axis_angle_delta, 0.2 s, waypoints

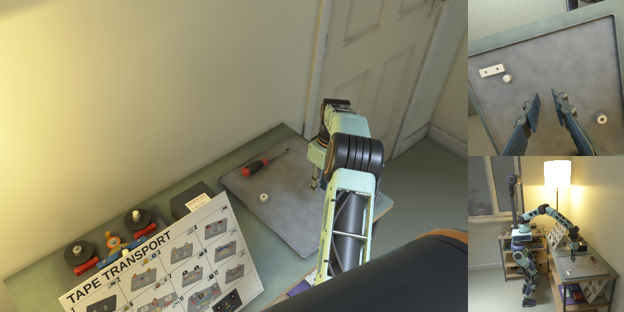R 442 -500 80, 0 0 -100, 2 100 0, 26. Base. Camera -61 260 1056, 55 -47 -70, -65 -76 0

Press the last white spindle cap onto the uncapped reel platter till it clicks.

position: -2.8 -4.3 -1.0; rotation: -0.84 0.08 -0.54 0.5
base: 0.0 0.0 0.0
